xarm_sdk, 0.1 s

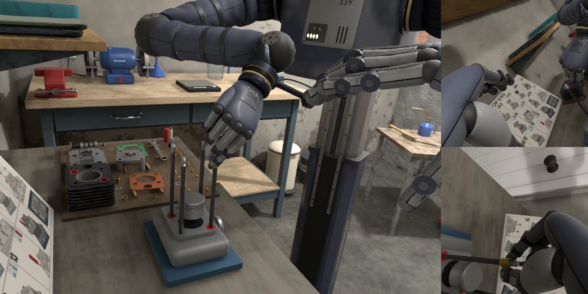R 495 1 1058, 32 -42 -85, 79 61 0, 1, tips 16 33 125, 17 54 125, 7 44 68, -10 42 60, -22 40 54. L 594 260 1190, 3 -64 -76, -4 76 -65, 96, tips 15 12 123, 21 -106 124, 4 -106 125, -13 -107 122, -28 -104 102. Base. Camera 895 335 1286, -72 -58 -36, -65 76 7
right.set_servo_cartesian([494.8, 0.7, 1058.0, 179.9, 31.8, 127.5])
right.set_gripper_position(7)
right.move_thumb(15.9, 33.4, 124.6)
right.move_index(16.6, 54.2, 125.4)
right.move_middle(6.6, 44.1, 67.9)
right.move_ring(-9.8, 41.6, 59.7)
right.move_little(-21.6, 40.3, 54.0)
left.set_servo_cartesian([593.7, 259.7, 1189.9, -139.8, 0.0, -177.1])
left.set_gripper_position(850)
left.move_thumb(15.0, 12.0, 123.1)
left.move_index(21.1, -105.7, 124.2)
left.move_middle(4.0, -106.2, 125.3)
left.move_ring(-12.5, -106.9, 121.5)
left.move_little(-28.1, -104.4, 102.2)
base.move(0.0, 0.0, 0.0)

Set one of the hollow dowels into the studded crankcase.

right.set_servo_cartesian([493.8, 1.7, 1055.9, 180.0, 39.5, 127.5])
right.set_gripper_position(2)
right.move_thumb(16.4, 38.1, 123.5)
right.move_index(16.9, 49.7, 124.1)
right.move_middle(6.6, 44.1, 67.5)
right.move_ring(-10.1, 41.7, 59.1)
right.move_little(-21.2, 40.2, 53.8)
left.set_servo_cartesian([593.5, 259.4, 1190.0, -139.8, 0.0, -177.1])
